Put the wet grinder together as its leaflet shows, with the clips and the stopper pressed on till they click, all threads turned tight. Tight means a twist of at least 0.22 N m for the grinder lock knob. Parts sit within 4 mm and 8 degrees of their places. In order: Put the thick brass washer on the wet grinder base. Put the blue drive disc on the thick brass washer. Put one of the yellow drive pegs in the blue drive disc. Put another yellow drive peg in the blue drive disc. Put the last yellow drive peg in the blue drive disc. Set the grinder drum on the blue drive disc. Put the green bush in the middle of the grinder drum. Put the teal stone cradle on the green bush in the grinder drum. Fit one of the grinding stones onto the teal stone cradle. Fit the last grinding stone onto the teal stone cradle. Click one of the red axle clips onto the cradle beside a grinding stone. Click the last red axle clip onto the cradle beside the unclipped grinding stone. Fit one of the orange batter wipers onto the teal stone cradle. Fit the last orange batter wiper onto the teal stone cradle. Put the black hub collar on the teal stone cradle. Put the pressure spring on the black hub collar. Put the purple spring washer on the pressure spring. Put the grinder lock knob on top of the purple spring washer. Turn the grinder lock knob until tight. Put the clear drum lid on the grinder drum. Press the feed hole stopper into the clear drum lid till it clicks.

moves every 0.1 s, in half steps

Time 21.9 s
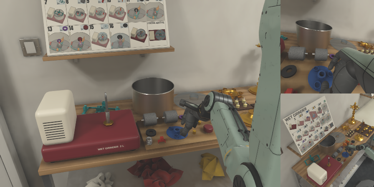C525 R540626436462592512524497597023t522527629i523586631m508552589r487548580e551574313

R500500500
hold
R497500501
R486508512
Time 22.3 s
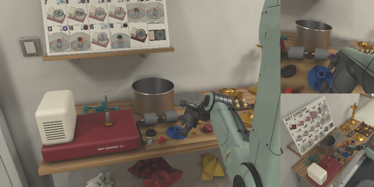C525 R540626436463592512524497597023t522527629i523586631m508552589r487548580e552574313

R474516524
R475520522
R485522514
R491514507
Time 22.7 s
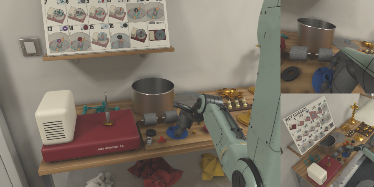C525 R536630440463592512524497597023t522527629i523586631m508552589r487548580e553574317

hold
R501500498
Rt500502500i500498500
Rt500505500i500495500
